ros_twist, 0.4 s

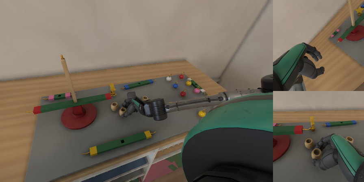R 446 -297 43, 36 44 -82, 76 -64 0, 29, tips 15 24 124, 24 68 125, 7 68 125, -9 41 58, -21 40 53. L 525 200 308, 0 -1 -100, -85 52 -1, 26, tips 15 -27 124, 24 -67 125, 6 -68 125, -10 -40 66, -22 -39 60. Base. Head -40 34. Camera 135 -57 519, 54 -53 -65, -64 -77 10

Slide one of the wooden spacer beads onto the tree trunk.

right_twist: {linear: {x: 0.030, y: 0.037, z: 0.178}, angular: {x: 0.00, y: 0.00, z: 0.00}}
right_gripper: {position: 0.014}
right_thumb: {thumb_x: 0.000, thumb_y: 0.000, thumb_z: 0.000}
right_index: {index_x: 0.000, index_y: 0.000, index_z: 0.000}
right_middle: {middle_x: 0.000, middle_y: 0.000, middle_z: 0.000}
right_ring: {ring_x: -0.002, ring_y: 0.002, ring_z: -0.001}
right_little: {little_x: -0.001, little_y: 0.002, little_z: -0.003}
left_twist: {linear: {x: 0.000, y: 0.000, z: 0.000}, angular: {x: 0.00, y: 0.00, z: 0.00}}
left_gripper: {position: 0.026}
left_thumb: {thumb_x: 0.000, thumb_y: 0.000, thumb_z: 0.000}
left_index: {index_x: 0.000, index_y: 0.000, index_z: 0.000}
left_middle: {middle_x: 0.000, middle_y: 0.000, middle_z: 0.000}
left_ring: {ring_x: 0.000, ring_y: 0.000, ring_z: 0.000}
left_little: {little_x: 0.000, little_y: 0.000, little_z: 0.000}
cmd_vel: {linear: {x: 0.000, y: 0.000}, angular: {z: 0.000}}
head: {pan: 0.00, tilt: 0.00}
